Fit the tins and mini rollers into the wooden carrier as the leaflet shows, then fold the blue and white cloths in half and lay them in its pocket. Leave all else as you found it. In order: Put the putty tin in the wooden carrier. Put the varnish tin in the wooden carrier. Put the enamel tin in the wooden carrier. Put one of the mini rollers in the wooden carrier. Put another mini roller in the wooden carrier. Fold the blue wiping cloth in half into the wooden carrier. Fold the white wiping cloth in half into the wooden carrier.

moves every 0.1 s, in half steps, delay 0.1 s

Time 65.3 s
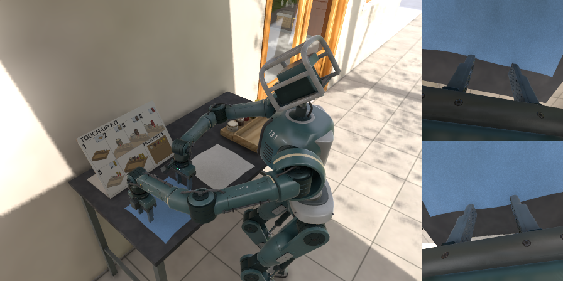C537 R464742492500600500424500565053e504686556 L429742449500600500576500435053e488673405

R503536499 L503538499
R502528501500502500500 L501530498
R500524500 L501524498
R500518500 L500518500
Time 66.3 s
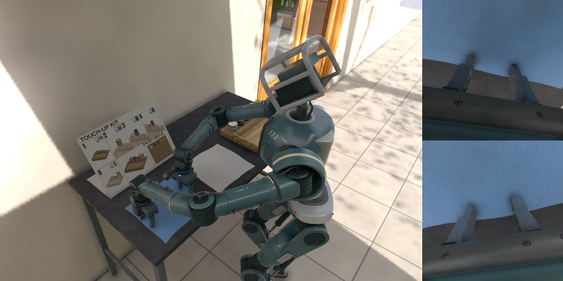C537 R465750492500600500425500566053e505690555 L429750448500600500576500435053e488678406

R500514500500500500490 L499512502500500500490
R497514503500500500490 L500512500503500499490
R497514503500500500490 L500512500503500499490
R499514504501500498490 L498512499500500500490
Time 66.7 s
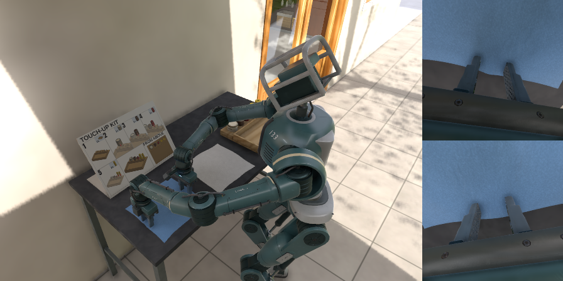C537 R465750492499600500424500565035e505690555 L429750449500600500576500434035e488678406

hold
R501514503502500501490 L501512498498500499490
R501514503502500501490 L501512498501500498490
R499514504501500498491 L500512500501500498493
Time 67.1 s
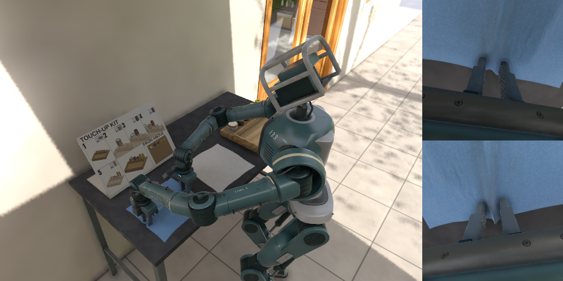C537 R465750492499600500424499565018e505690555 L429750449499600500576500435017e488678406

hold
L497512501500500500495
R499514504500500500495 L499512502500500500495
L500512500
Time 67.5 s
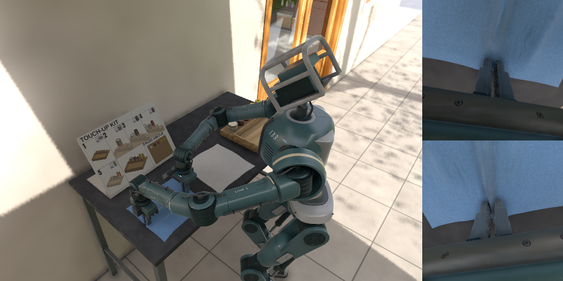C537 R465750492500600500424500565008e505690555 L429750449500600500576500435002e488678406

hold
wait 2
L500496500
L500482500500500500540
L498482499500500500540
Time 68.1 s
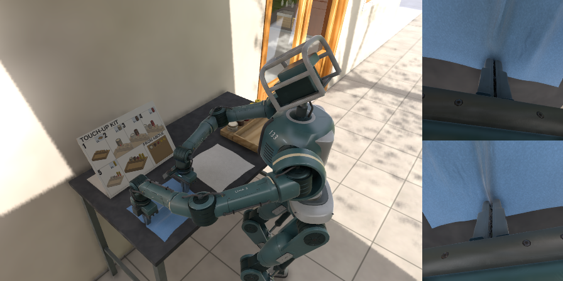C537 R465750492500600500424500565002e505690555 L429750449500600500576500435001e488678406

L498492499500500500540
L498500499500500500540
L500502500500500500533
Le498490499
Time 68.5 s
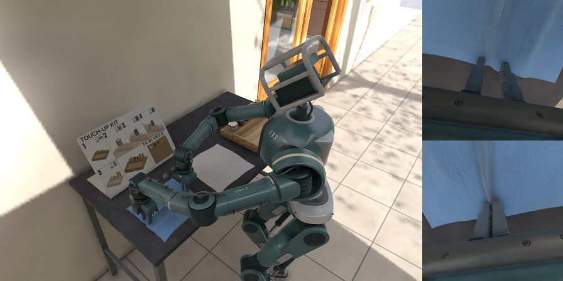C537 R465750492500600500424500565002e505690555 L429747448500600500576500435029e488677405

L497502501
hold
hold
L500510500
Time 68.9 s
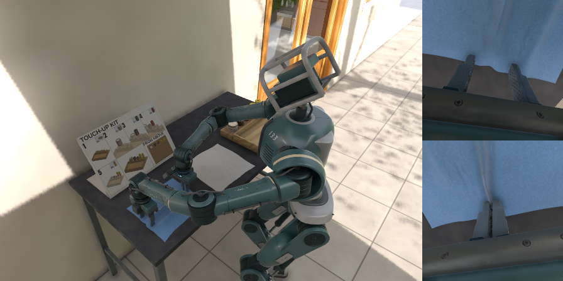C537 R465750492500600500424500565002e504691556 L429747449499600500576500435053e488676405

L500518500
L498520499
L498518499
hold
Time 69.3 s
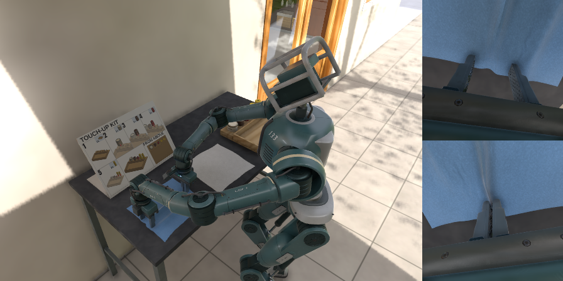C537 R465750492500600500424500565002e504691556 L429750449500600500576500435053e488677406

L500512500
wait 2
L500512500500502500490
L498512499500502500490
L498512499500500500490
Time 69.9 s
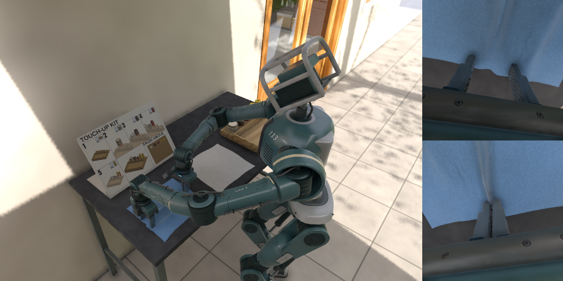C537 R465750492499600500424500565002e504691556 L429750449500600499576500434048e488677406

L499512502502498501490
L500512500502500501490
L499512502501502498490
L497512501
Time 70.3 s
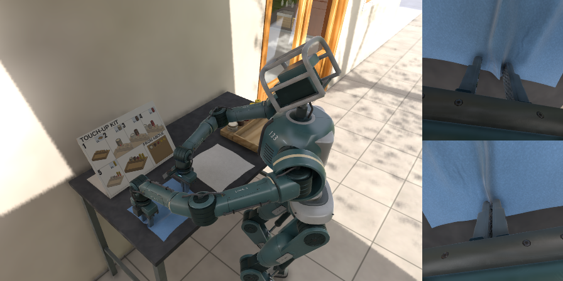C537 R465750492499600500424500565002e505691556 L429750448500600500576500435029e488677406

L497512501500500500490
L499512502502500501490
L500512500500500500493
hold
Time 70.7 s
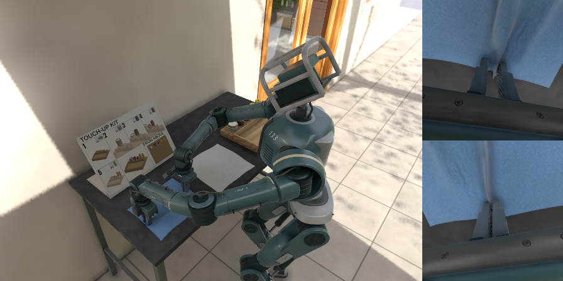C537 R465750492499600500424500565002e505691556 L429750448500600500576500435011e488678406

L497512501500500500495
L497512501500500500495
L497512501
hold
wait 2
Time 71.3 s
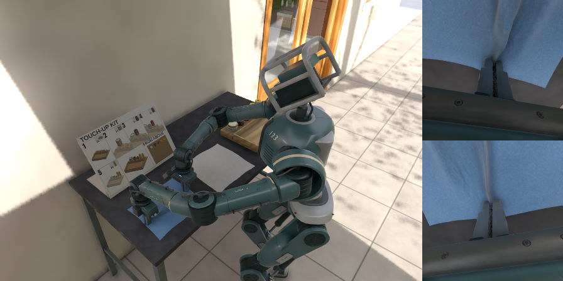C537 R465750492499600500424500565002e505691556 L429750448500600500576500435003e488678406

R499500504 L497500501
R499484504 L497482501
R499454502 L497452501
R502424501 L500424500
R502410501 L500410500
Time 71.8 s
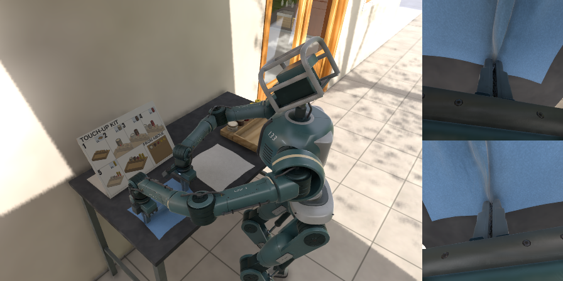C537 R465746492500600500424500565002e504689556 L429745449500600500576500435003e488675405

R500406500 L500406500e501452490
R501404503 L501404503e501450498
R502404507 L504404508e501452503
R507410522e498438518 L509410522
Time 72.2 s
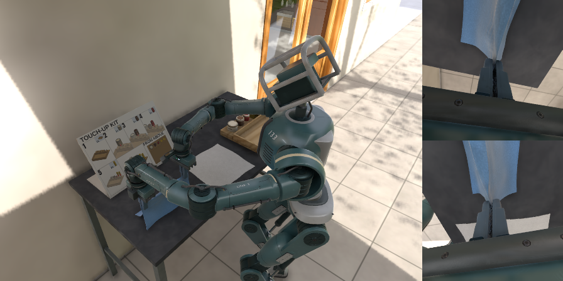C537 R465725492500600500424500565002e502678557 L429724449499600500576500435003e488665403

R512416538502498501500 L515416537
R516436563500494500500e518444559 L525438555500494500500
R518456582501490498500e526458572 L535456571500488500500
R520478596501488498500e535480582 L540478581501488498500
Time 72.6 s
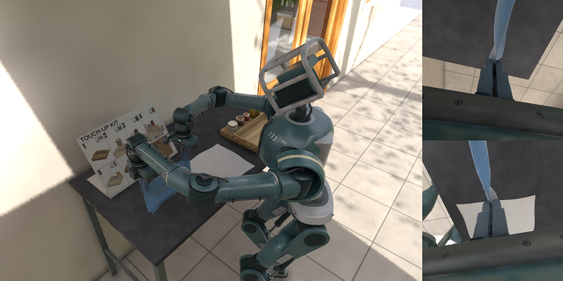C537 R467707501499600500423499564002e504666565 L432706457499600500577500436003e488657407

R522494596501488498500e545480585 L539494583501490498500
R520498589500490500500e549484580 L536498580500490500500
R521500579500492500500e545496566 L534500573500492500500
R514502558501494498500e533502545 L524502553500494500500
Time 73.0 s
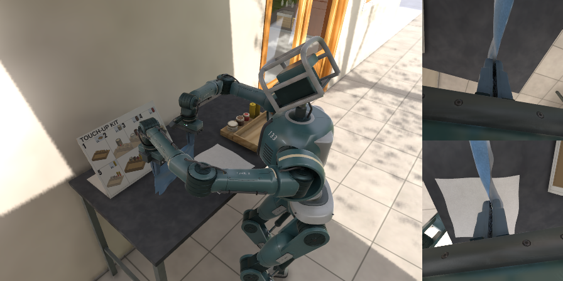C537 R472703522499600500418499557002e513661584 L441703475500600500582500443003e487654416

R507500536e517504523 L514500532
R503500516 L506500513
hold
hold
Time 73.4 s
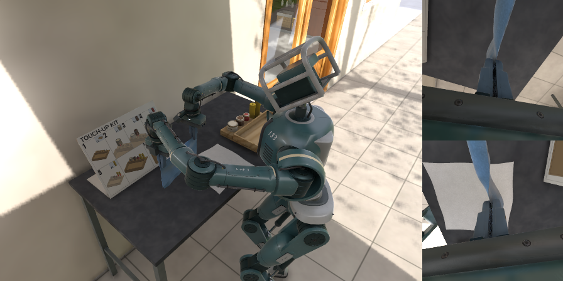C537 R475703531500600500416500555002e518662590 L445703483500600500584500446003e486654421

hold
hold
hold
hold
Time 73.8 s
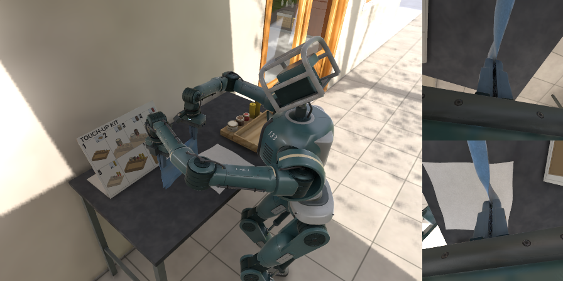C537 R475703531500600501416500555002e518662590 L445703483500600500584500446003e486654420

B498498498
B494493495
B490488491
B485483486
